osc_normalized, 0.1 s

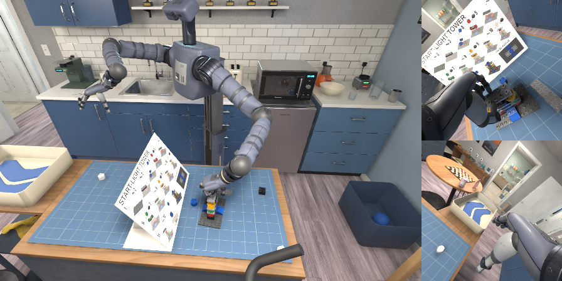R 589 -2 372, 19 -11 -98, 85 -49 21, 96, tips 15 -12 123, 21 106 124, 4 106 125, -13 107 122, -28 104 102. L 325 574 128, -1 -1 -100, -65 76 0, 16, tips 17 -25 107, 18 -66 108, 6 -45 62, -10 -42 56, -22 -42 51. Base. Camera 678 1050 819, -48 -66 -57, -81 59 -1

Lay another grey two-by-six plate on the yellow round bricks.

[0.000, 0.000, 0.000, 0.000, 0.000, 0.000, -1.00, 0.000, 0.000, 0.000, 0.000, 0.000, 0.000, 0.000, 0.000, 0.000, 0.000, 0.000, 0.000, 0.000, 0.000, 0.000, -0.001, -0.002, -0.036, -0.002, 0.005, -0.003, 0.98, 0.000, 0.000, 0.000, 0.000, 0.000, 0.000, 0.000, 0.000, 0.000, 0.000, 0.000, 0.000, 0.000, 0.000, 0.000, 0.000, 0.000, 0.000]
